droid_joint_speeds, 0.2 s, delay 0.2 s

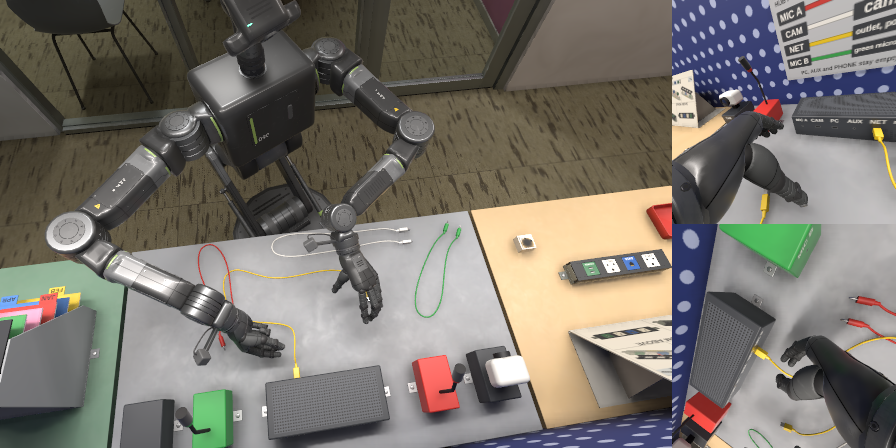R joints 97 73 -101 103 -92 45 -23, 558 -320 919, 67 67 -31, -4 -40 -92, 24, tips 17 47 122, 21 86 126, 4 86 125, -9 33 67, -19 34 61. L joints 90 9 -93 90 -151 66 -72, 583 -121 931, 29 -39 -87, -96 -11 -27, 96, tips 15 12 123, 21 -106 124, 4 -106 125, -13 -107 122, -28 -104 102. Torso joints 245. Base. Camera 734 -307 1851, -34 28 -90, 61 79 2

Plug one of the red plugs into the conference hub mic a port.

[0.01, -0.01, 0.00, 0.01, -0.02, 0.02, 0.03, 0.75, 0.000, 0.000, 0.000, 0.000, 0.000, 0.000, 0.000, 0.000, 0.000, 0.000, 0.000, 0.000, 0.000, 0.000, 0.000, 0.00, 0.02, 0.00, 0.02, 0.00, 0.00, 0.00, 0.00, 0.000, 0.000, 0.000, 0.000, 0.000, 0.000, 0.000, 0.000, 0.000, 0.000, 0.000, 0.000, 0.000, 0.000, 0.000, 0.000, 0.076, 0.148, -0.35]
